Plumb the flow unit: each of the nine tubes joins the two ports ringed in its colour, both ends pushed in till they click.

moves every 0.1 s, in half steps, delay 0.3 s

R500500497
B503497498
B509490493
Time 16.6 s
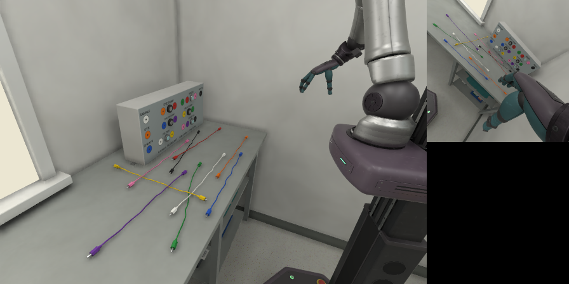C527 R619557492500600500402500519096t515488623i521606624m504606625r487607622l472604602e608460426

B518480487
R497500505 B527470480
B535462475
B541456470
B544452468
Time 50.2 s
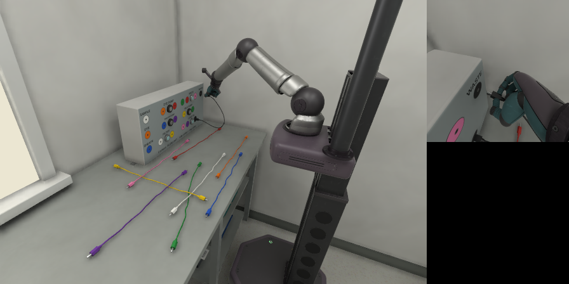C527 R495602615451584524544500590003t520534606i518558607m506545563r490543555l478542550e540519505

hold
hold
hold
hold
R493498500
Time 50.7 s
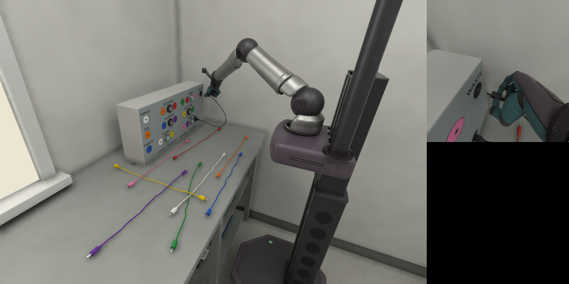C527 R495602615451584524544500590003t521534606i518558607m506545563r490543555l478542550e540519505

R487496500
R480496500
R479496502
R480496503
R484496505
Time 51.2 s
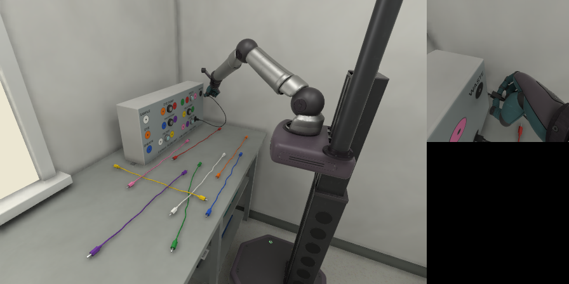C527 R494602616451584524544500590003t521534606i518558607m506545563r490543555l478542550e540519505

R488498503
R490498503t500513493i503488493
R492498501
R492496501
R487492498t501516491i496484489
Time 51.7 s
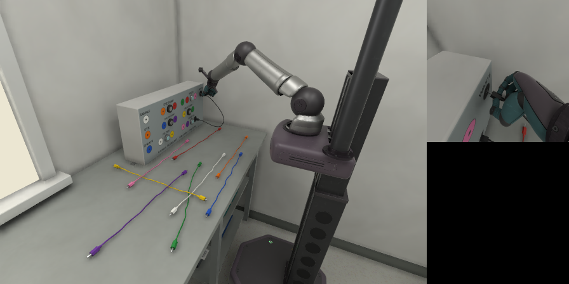C527 R490602617451584524544500590003t521534606i519558607m506545563r490543555l478542550e539522505

R491492498500500500500t504518489i495483488
R492490501t506520487i498481486
R490486503t507523485i503478485
R488484503t508525483i505476483
R483482502t509526482i506475482
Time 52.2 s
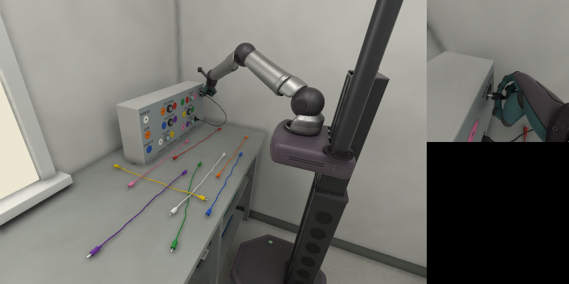C527 R488602617451584524544500590001t515535605i520557607m506545563r490543555l478542550e538523506

R478484499e500504503
R471484498
R466488499
R459490502t509524483i506475481
R453496500
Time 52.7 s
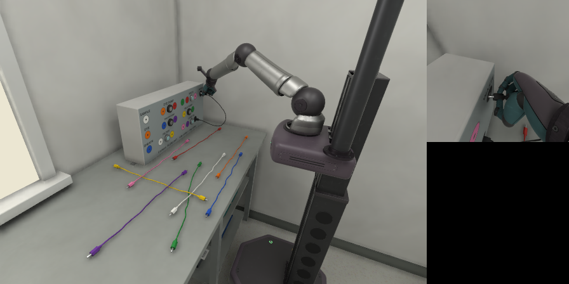C527 R488601618452584524545501589000t512536604i519558607m506545563r490543555l478542550e539524506

R454502495
R472506494
R472504491
R472502491
R476498492
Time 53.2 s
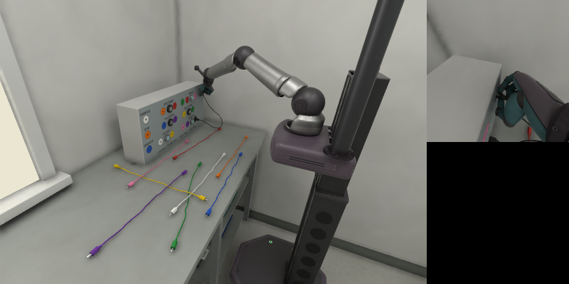C527 R484600618452584524545500589000t510538603i519558606m506545563r490543555l478542550e538527507

R490500503
R504502511
R508502513
hold
hold
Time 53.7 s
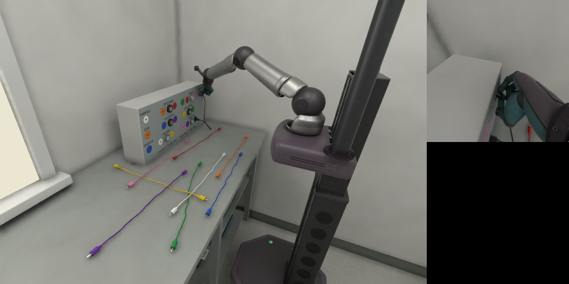C527 R483600618451584524546501589000t510538603i519558606m506545563r490543555l478542550e537527507

hold
hold
hold
hold
hold
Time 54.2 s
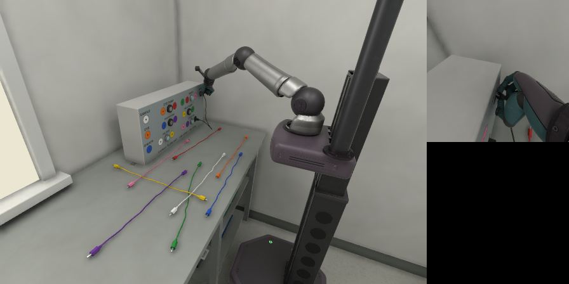C527 R484601620451584524545500589000t510538603i519558606m506545563r490543555l478542550e538527508

hold
hold
hold
hold
hold
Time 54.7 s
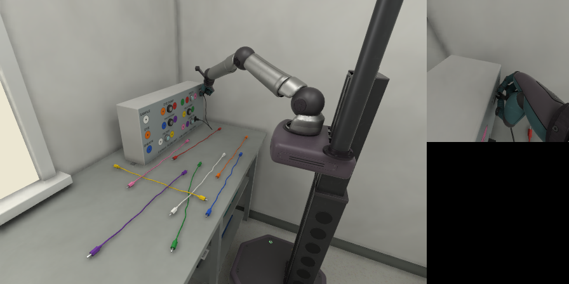C527 R484601620451584524545500589000t510538604i519558606m506545563r490543555l478542550e539527508

hold
hold
R500498497500500500500t506514493i502485492
R501498496500502500500t500501499i500498499
R508498493t500498500i499501500
R518500489t500496500i498503500
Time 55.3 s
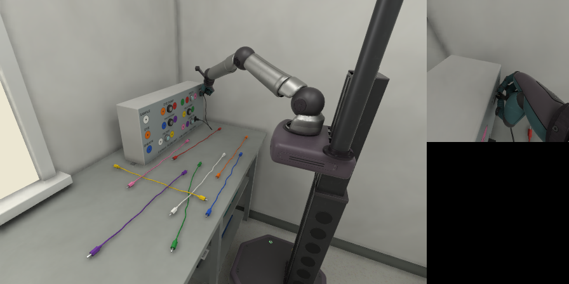C527 R484601620451584524545500589000t510538604i519558606m506545563r490543555l478542550e539527508

R530500487t501495499i500503499
R535498484i500502499
R534496485
R531500486
R522498491
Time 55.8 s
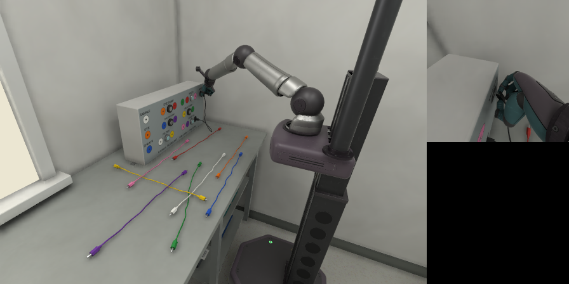C527 R486601619451584524545501589005t510533604i518561607m506545563r490543555l478542550e539525507

hold
hold
R502498497
hold
hold
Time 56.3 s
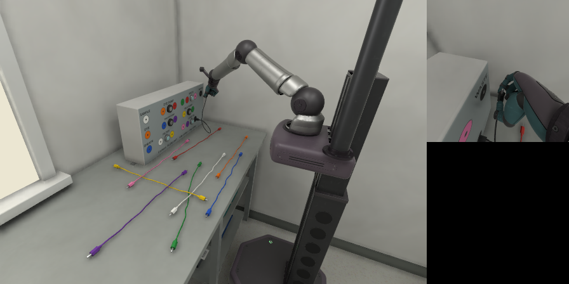C527 R492601616451584524545500589008t510531603i518563606m506545563r490543555l478542550e540520505

hold
hold
Rt507502503i500497502m500499512r500497511l501497509
hold
Rt506501502i500496501
Rt502509496i501492495m500500501r500500501l500500501
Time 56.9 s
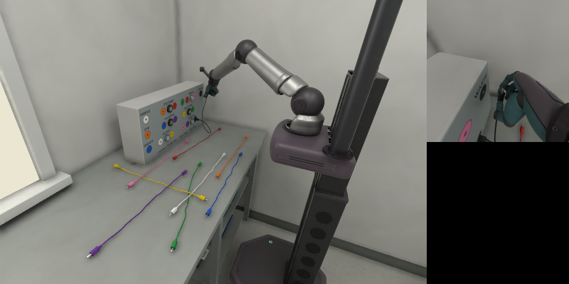C527 R492601616451584524546500589008t510531603i518563606m506545563r490543555l478542550e540520505

Rt502520488i504483487m500500497r500500497l500501498
Rt504527480i506477481l501500497
Rt504526481i506477483m500500497r500500497l501501497
Rt504529479i506475481m500500497r500500497
Rm500500497l501501498
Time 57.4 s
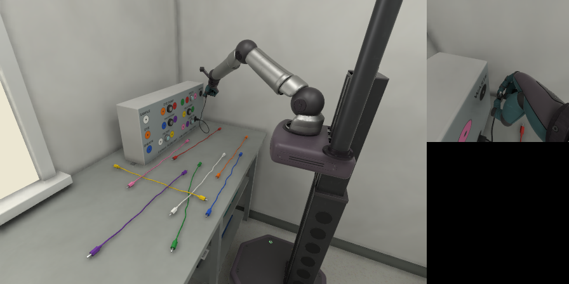C527 R492601616451584524546501589003t517533606i518559607m507544573r490540565l478539558e540520505

Rt503527479i506475481m500500497r500500497l500500498
R498498499t502525481i505476483m500500497l500500498
R497496500t502522483i505478485m500500497r500501497l500500498
R494496501t502521485i504480487m500500497l500501498
R490496500t503519487i504481487m500500497r500501498
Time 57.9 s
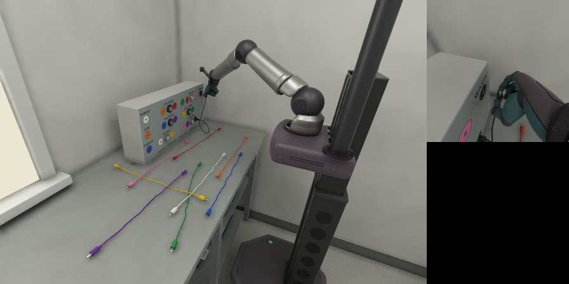C527 R492601616451584524546501589002t517535607i518560608m507544568r490540560l479540554e540520505

R486496499t502517489i503483489m500501498r500501498l500501499
R482496497t502515490i503484490l500501499
R482496497m500501499r500501499
R482496497t503514491r500501499
R487496498
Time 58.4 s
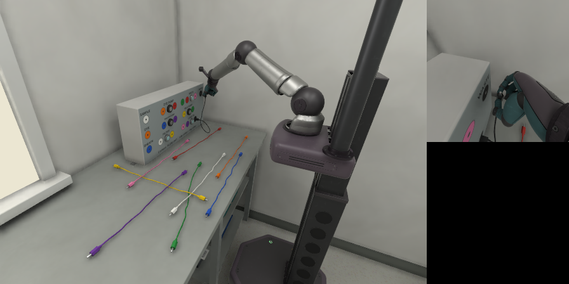C527 R490601617451584524545501589002t515535606i518560608m507544564r490542557l478541552e539521505

Rt504515491i502483489
hold
hold
R501498498
hold
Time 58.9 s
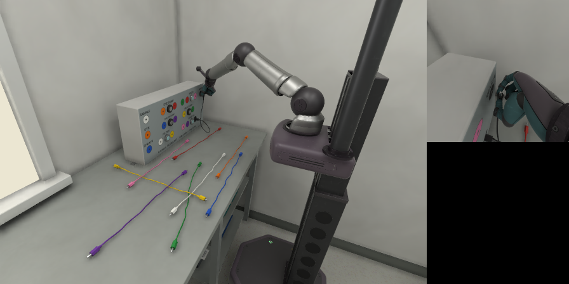C527 R487601617452584524546501589002t513535605i520560608m507545563r490543556l478542551e538523505

Rt503508496i501491495
Rt501500500i500499500
R501498498500502500500t500498500i500502500
Rt499495500i499504500
R505498496i500504499
R515500496i500503500
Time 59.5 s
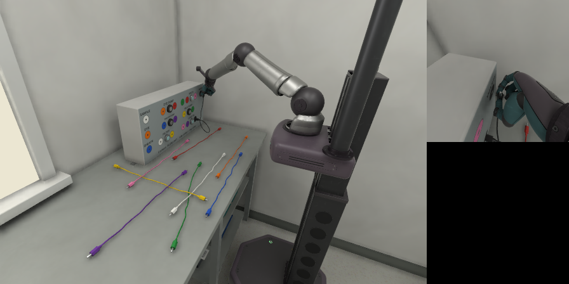C527 R486601617451584524546501589003t513535606i520560608m507545563r490543556l478542551e538523505

R522500497500498500500
R527500498t502500500i499501500m500499504r500498502l500499501
R523500500t504500501m500498507r500498506l501498505
R516500499m500499508r500500505l500499504
Rt503500501i499500500m500500506r500499503l501498504
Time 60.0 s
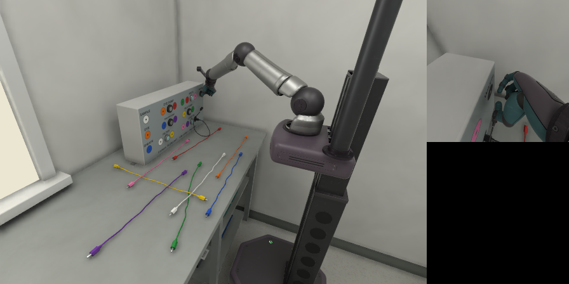C527 R488601617452584525546501589010t512530605i519564608m507545563r490543556l478542551e538523505

Rm500500505r500500502l501498503
Rr500500502l501499503
Rr500500502
Rr500500502
Rr500500502l500500502
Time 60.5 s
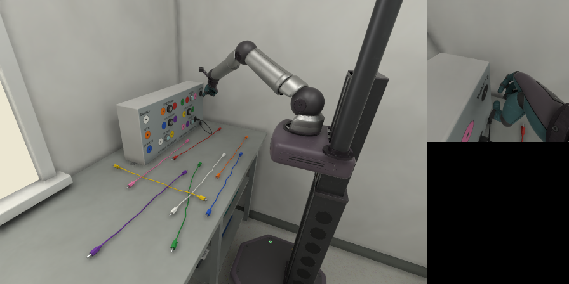C527 R491601617451584524546501589010t517530607i518565608m507543572r490541562l479539556e540521505

Rr500500502
R501498496
hold
hold
hold
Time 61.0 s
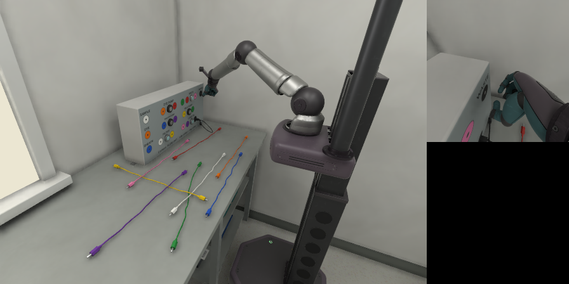C527 R491601617452584524546501589010t517530607i518565608m507543574r490541565l479539559e539521505

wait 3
Rt501505500i501495500
hold
Ri501495500
Ri500496500
hold
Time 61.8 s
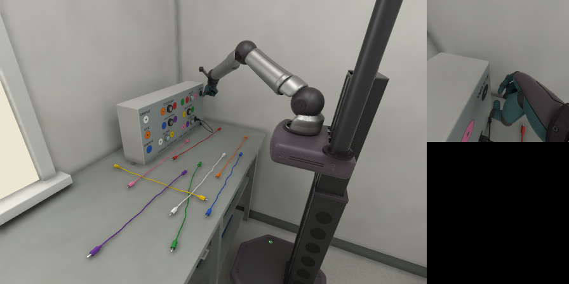C527 R491601617452584524546501589006t517532607i518563608m507543574r490541565l479539560e539521505

Rt500497500i500499500
Rt500504496i501493496m500500499r500500499l500500499
Rt500502500i500499500m499500500r500499501l500501500
Rt500506497i501494497m500500499r500500499l500500499
Rt500500502i500503502m500501501r500500501l501500500
hold
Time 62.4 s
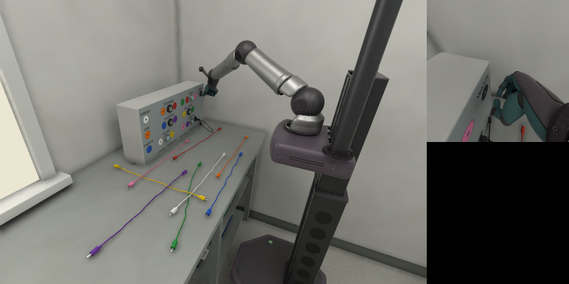C527 R491601617452584524546501589001t518534606i519557607m507543574r490541565l479539560e539521505

Ri499504502
hold
R504496498
R501496498
R496496499
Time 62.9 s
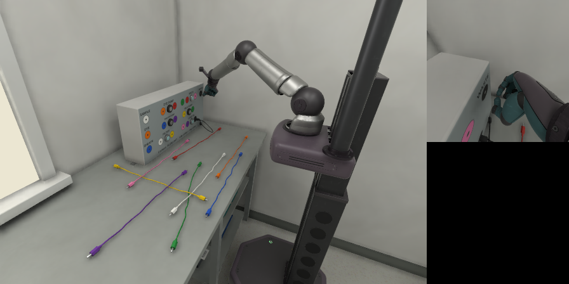C527 R491601617452584524546501589000t518537607i519557608m506544574r490540566l479539559e539521505

R488496499
R482496497
R482496497
R482496497
R487496498
hold
